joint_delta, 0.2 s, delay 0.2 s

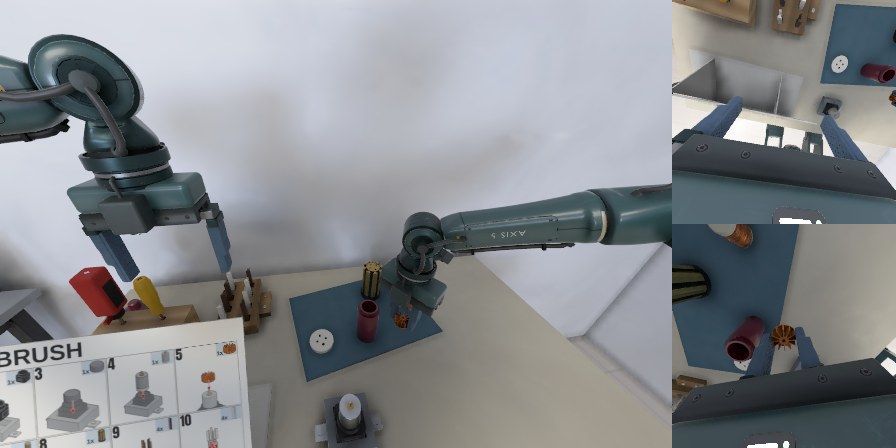R joints 113 47 -121 116 -82 70 118, 409 -202 124, 1 1 -100, -82 -57 -1, 31. L joints 127 43 -99 108 -59 97 -114, 384 162 332, 0 0 -100, 0 -100 0, 110. Torso joints 316. Base. Head -9 29. Camera 119 -14 530, 86 -13 -49, -15 -99 0

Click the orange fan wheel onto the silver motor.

R480386550587487487517469 B500500500
